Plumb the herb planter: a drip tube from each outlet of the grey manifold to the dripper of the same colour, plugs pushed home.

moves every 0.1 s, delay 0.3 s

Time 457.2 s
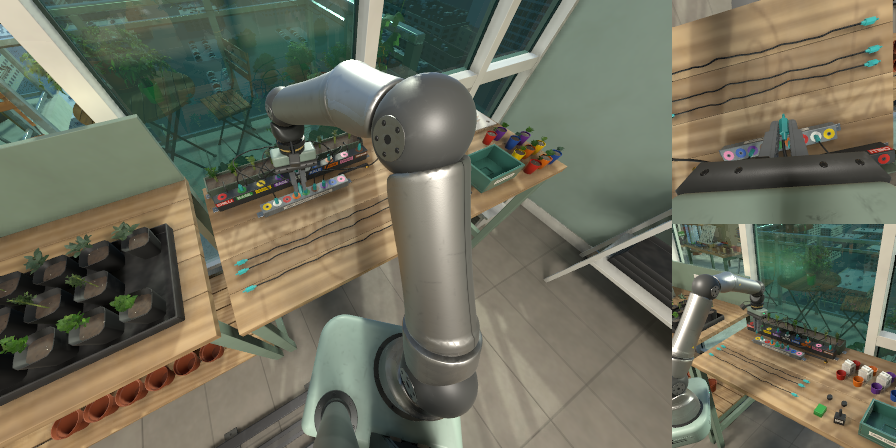C555 R476620374502600493406499467013e524530308 E511556

R532513547520499511500
R525531536520500510500
R517545523518500510500
R508551510512500507500
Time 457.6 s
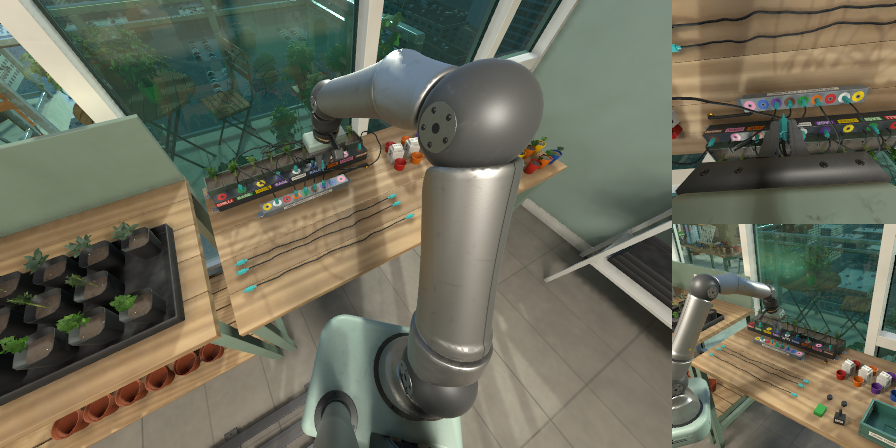C555 R492618397487596526411500455013e534527306 E511556

R502551504506501504500
R496541505
R495527509
R495515509500500500500
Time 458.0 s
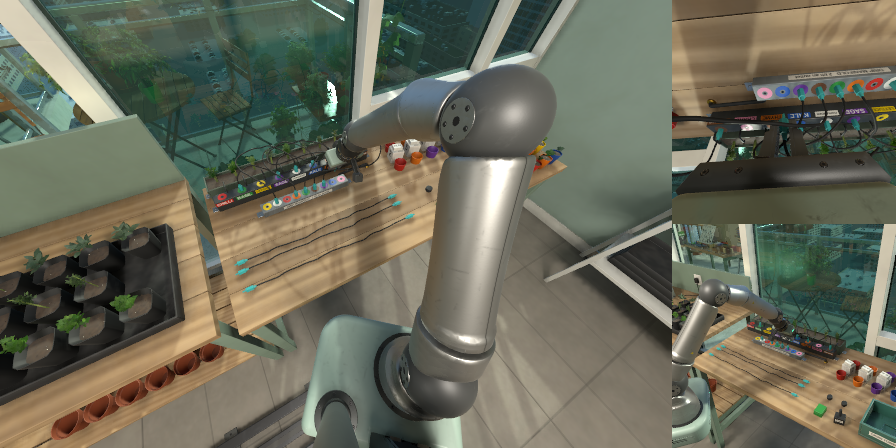C555 R500635409475584549411500454013e542532313 E511556

R496507506
R498502503
hold
hold
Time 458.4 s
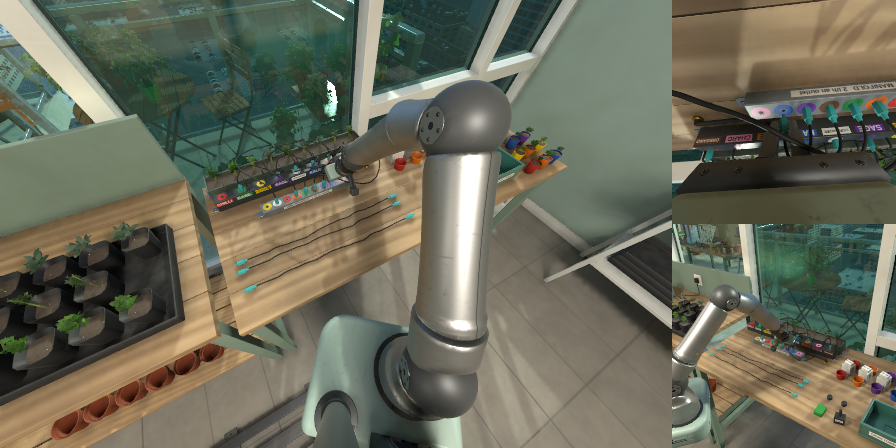C555 R499648412474582551411500455013e540538321 E511556

hold
hold
hold
R500503500
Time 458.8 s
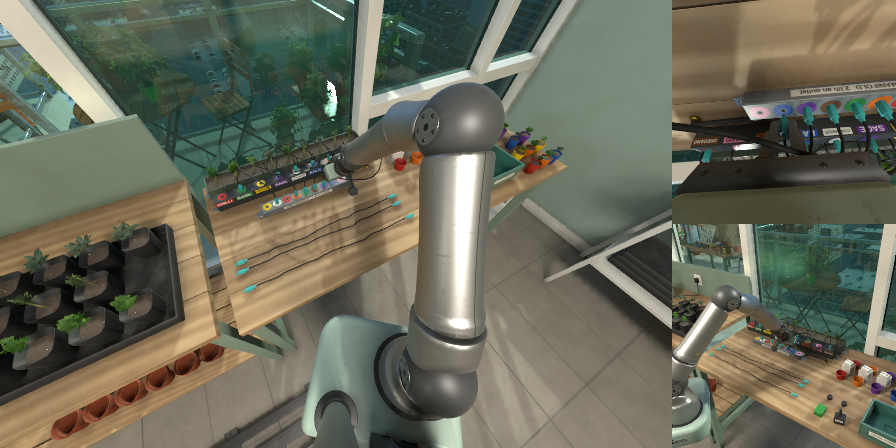C555 R498649413474582551411500455013e539539322 E511556

R500505500
R500507500
R500508500
R501511499499500500500
